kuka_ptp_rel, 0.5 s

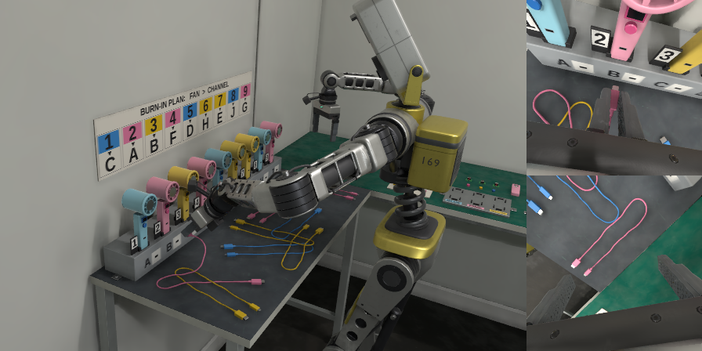R joints 96 73 -93 107 93 -92 -23, 405 -358 226, 0 0 -100, 83 -55 0, 110. L joints 61 76 -87 108 37 -40 60, 498 375 108, 66 2 -75, 3 -100 0, 11. Torso joints 460. Base. Camera -254 1376 808, 43 -82 -39, -87 -49 6

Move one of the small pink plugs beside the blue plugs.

L: PTP_REL {A1 -1.53, A2 1.14, A3 -0.24, A4 1.62, A5 -2.68, A6 0.53, A7 2.39}
L: GRIP(0.3)
